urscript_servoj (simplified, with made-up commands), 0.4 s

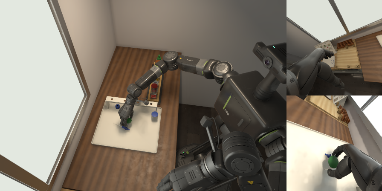R joints 61 56 -77 81 89 -41 -23, 533 -303 63, 0 0 -100, 77 64 0, 50, tips 15 15 124, 24 79 125, 6 80 125, -10 40 66, -22 39 59. L joints 109 39 -54 87 73 -113 40, 480 235 560, 0 0 -100, -100 0 0, 96, tips 15 12 123, 21 -106 124, 4 -106 125, -13 -107 122, -28 -104 102. Torso joints 352. Base. Camera 618 339 1154, -17 -59 -79, -96 28 0
right: servoj([1.0597, 0.9782, -1.3387, 1.4097, 1.5577, -0.7144, -0.3931])
right: rq_move(123)
right: set_thumb([0.015, 0.015, 0.124])
right: set_index([0.024, 0.079, 0.125])
right: set_middle([0.006, 0.080, 0.125])
right: set_ring([-0.010, 0.040, 0.066])
right: set_little([-0.022, 0.039, 0.059])
left: servoj([1.9075, 0.6781, -0.9397, 1.5157, 1.2789, -1.9735, 0.6973])
left: rq_move(0)
left: set_thumb([0.015, 0.012, 0.123])
left: set_index([0.021, -0.106, 0.124])
left: set_middle([0.004, -0.106, 0.125])
left: set_ring([-0.013, -0.107, 0.122])
left: set_little([-0.028, -0.104, 0.102])
set_torso([0.352])
set_base([0.000, 0.000, 0.0000])

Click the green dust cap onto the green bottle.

right: servoj([1.0541, 0.9779, -1.3378, 1.4084, 1.5561, -0.7066, -0.3992])
right: rq_move(155)
right: set_thumb([0.015, 0.020, 0.124])
right: set_index([0.024, 0.072, 0.125])
right: set_middle([0.006, 0.072, 0.125])
right: set_little([-0.021, 0.039, 0.059])
